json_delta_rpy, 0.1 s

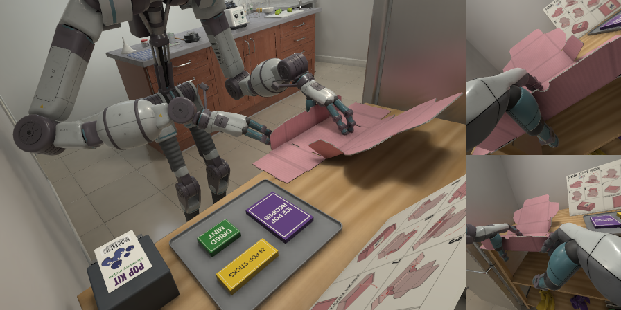R 518 -10 912, 13 73 -67, 99 -3 15, 64, tips 22 16 153, 30 100 155, 6 100 154. L 641 199 878, 30 -2 -95, -95 8 -30, 119, tips 21 11 152, 30 -130 153, 6 -133 154. Base. Camera 1120 -558 1363, -68 49 -54, 65 75 -14

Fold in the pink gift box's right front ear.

{"right": {"position": {"x": 10.6, "y": -0.5, "z": -0.2}}, "left": {"grip": 0.99}}
